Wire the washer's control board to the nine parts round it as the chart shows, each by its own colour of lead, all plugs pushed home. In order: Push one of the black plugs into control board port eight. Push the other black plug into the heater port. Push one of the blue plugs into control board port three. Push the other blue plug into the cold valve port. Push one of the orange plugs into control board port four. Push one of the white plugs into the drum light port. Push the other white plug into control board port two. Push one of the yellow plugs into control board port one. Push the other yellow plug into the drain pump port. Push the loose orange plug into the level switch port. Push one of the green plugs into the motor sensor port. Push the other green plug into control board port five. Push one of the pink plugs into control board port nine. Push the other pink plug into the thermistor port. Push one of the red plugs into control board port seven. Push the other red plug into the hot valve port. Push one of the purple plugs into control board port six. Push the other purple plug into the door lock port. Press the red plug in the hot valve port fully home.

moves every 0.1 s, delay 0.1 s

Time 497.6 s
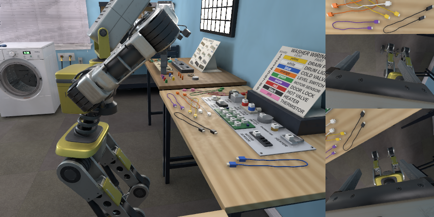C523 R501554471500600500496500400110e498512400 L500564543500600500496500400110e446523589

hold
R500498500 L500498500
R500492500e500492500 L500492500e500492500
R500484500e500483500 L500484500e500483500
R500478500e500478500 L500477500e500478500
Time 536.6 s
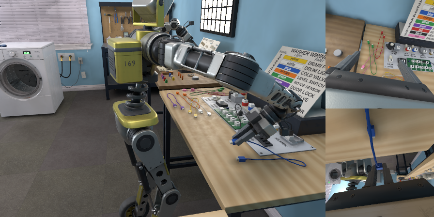C523 R565605425432573507511520403017e546536386 L556554621571570507510500400110e451545625

R512478548525485487500
R513485552523485487500
R513490554522485486500
R513493555521485485500e519495512
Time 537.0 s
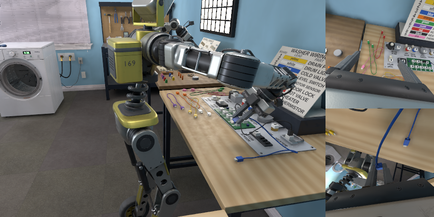C523 R570594445443580520539548422017e548535388 L556554621571570507510500400110e451545625

R513495556520485485500e521495516
R514498557519486485500e522497519
R514500557518486484500e523498522
R514501556517485483500
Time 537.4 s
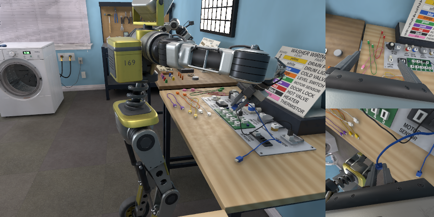C523 R576592470455583533566556450017e558533395 L556554621571570507510500400110e451544625

R514503556517485482500
R515506555517485481500
R514509554517485480500
R513513552516485478500
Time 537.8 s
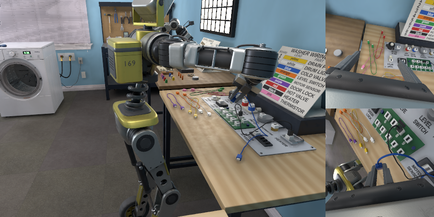C523 R581593494468583546588544482017e568534406 L556554621571570507510500400110e451545625

R513518548515484477500e515511525
R511529539514484476500e511515521
R508539529513486478500e506521515
R505544516508492486500e503523512
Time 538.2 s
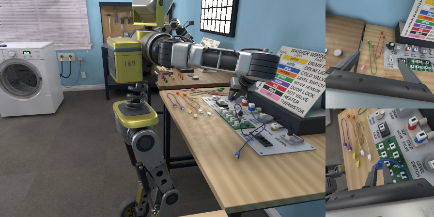C523 R586602515482579558598513512017e574539417 L556554621571570507510500400110e451545625

R502542505e501520509
R501527500e500512505
R501510499
hold
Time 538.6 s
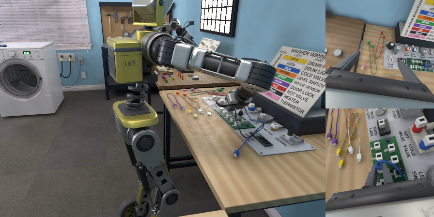C523 R587617519487577563598500520017e575547421 L556554621571570507510500400110e451545625

R500501500500500500500
hold
R500500500
R500501500
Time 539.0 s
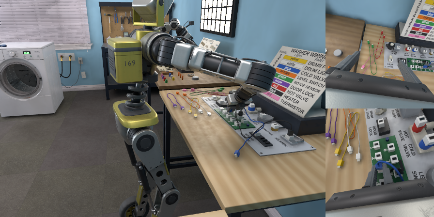C523 R587618519488577563598500519017e575548421 L556554621571570507510500400110e451545625

R500504500
R500506500
R500506500
R500506500
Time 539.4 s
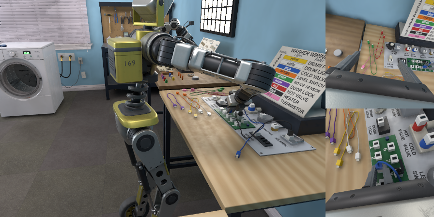C523 R587619519488577563598500519017e575548421 L556554621571570507510500400110e451545625

R499508501499500500500
R499512502498500500500
R499516503497500500500
R499517504
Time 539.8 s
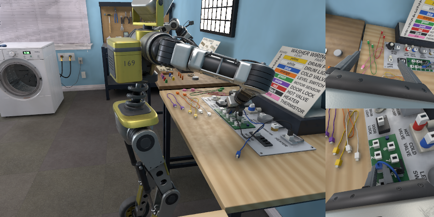C523 R587620519488577563598499519017e575549422 L556554621572570507510500400110e451545625

R499517503
R500509501499500500500
R500503498501500500500
R500500498
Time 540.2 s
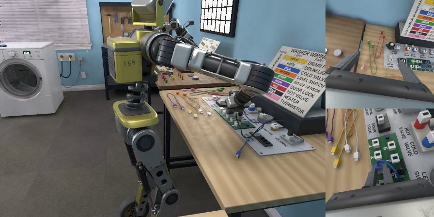C523 R587621520488577563598500519017e575550423 L556554621571570507510500400110e451545625

hold
hold
hold
R500500498500500500500
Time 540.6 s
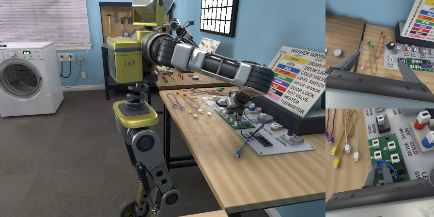C523 R587621520488576563598500519017e575550422 L556554621571570507510500400110e451545625

R500500499505500501500
R500500499509500502500
R500501500507498502500
R500501501502497501500
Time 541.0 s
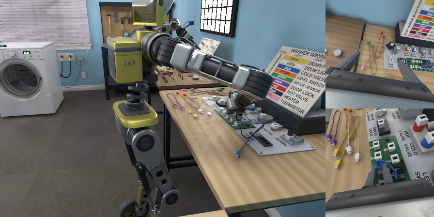C523 R587621520486570570598500520017e573553419 L556554621571570507510500400110e451545625

R500502501500501500500
R500502501500506499500
R500504501499502500500
R500506502499495500500
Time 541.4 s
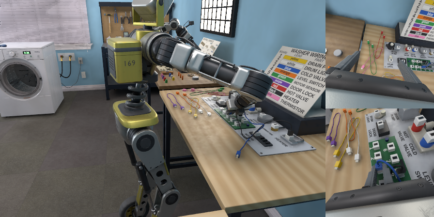C523 R587621520488570571599499517017e572554418 L556554621571570507510500400110e451545625

R500509503498498500500e504500508
R500510503498503500500
R499509503
R499508503499500500500
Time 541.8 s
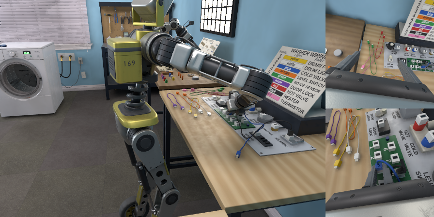C523 R587622520487570570598500519017e573553420 L556554621571570507510500400110e451545625

R500504502500499500500
R500501500501500500500
R500500500501500500500
hold
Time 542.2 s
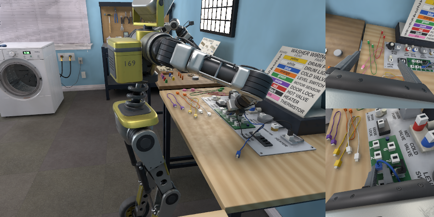C523 R587622520486570570598500519017e573554419 L556554621571570507510500400110e451545625

hold
hold
R500500501500500500511
hold
R500500500
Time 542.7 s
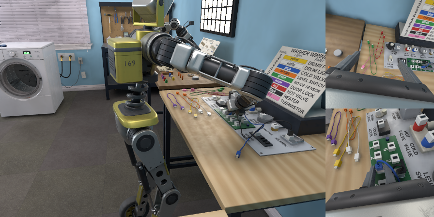C523 R587622520486570570598500519028e573554419 L556554621571570507510500400110e451545625

hold
hold
R500497499
R500495498500500500472
hold
